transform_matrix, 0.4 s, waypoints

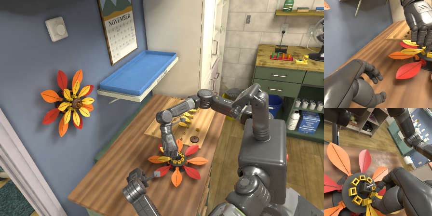R 469 62 66, 5 6 -100, -68 74 1, 3, tips 16 34 124, 16 60 126, 7 45 63, -10 43 56, -22 42 51. L 533 249 63, -8 -37 -93, -78 60 -17, 26, tips 15 -26 124, 24 -68 126, 6 -67 125, -10 -40 66, -21 -39 60. Base. Camera 145 751 920, 38 -73 -57, -90 -42 -6
right matrix: -0.733 -0.678 0.051 0.469 -0.675 0.735 0.063 0.062 -0.081 0.012 -0.997 0.066; gripper: 0.003; thumb: 0.016 0.034 0.124; index: 0.016 0.060 0.126; middle: 0.007 0.045 0.063; ring: -0.010 0.043 0.056; little: -0.022 0.042 0.051
left matrix: -0.620 -0.780 -0.083 0.533 -0.707 0.602 -0.370 0.249 0.339 -0.171 -0.925 0.063; gripper: 0.026; thumb: 0.015 -0.026 0.124; index: 0.024 -0.068 0.126; middle: 0.006 -0.067 0.125; ring: -0.010 -0.040 0.066; little: -0.021 -0.039 0.060
base: 0.000 0.000 0.000

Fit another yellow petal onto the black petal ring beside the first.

right matrix: -0.734 -0.678 0.051 0.468 -0.675 0.735 0.063 0.061 -0.081 0.012 -0.997 0.070; gripper: 0.005; thumb: 0.016 0.033 0.124; index: 0.016 0.062 0.125; ring: -0.011 0.042 0.056; little: -0.021 0.042 0.051
left matrix: -0.620 -0.780 -0.083 0.533 -0.708 0.602 -0.369 0.249 0.338 -0.170 -0.926 0.063; middle: 0.006 -0.068 0.125; ring: -0.010 -0.040 0.067
